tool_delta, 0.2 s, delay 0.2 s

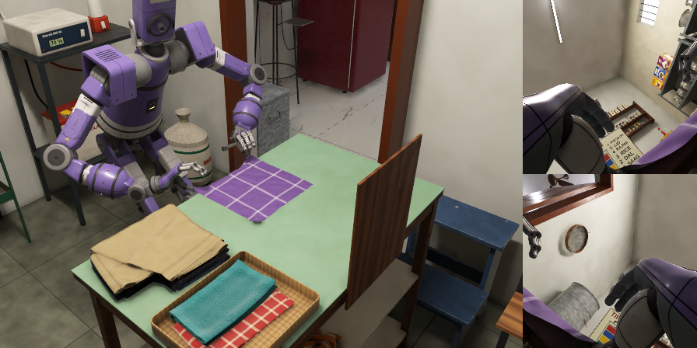R -220 937 1421, 94 28 -20, 31 -94 16, 52, tips 15 13 125, 21 80 125, 4 80 125, -12 81 122. L -65 937 1596, 33 28 -90, 13 93 33, 52, tips 15 -13 124, 21 -80 125, 4 -80 125, -12 -81 122. Base. Camera 1766, -1 54 84, 100 2 0

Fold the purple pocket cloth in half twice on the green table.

R499497501504502502485t500508500i500491500m500492500r500491500 L499503501496502498485t500492500i500508500m500509500r500509500
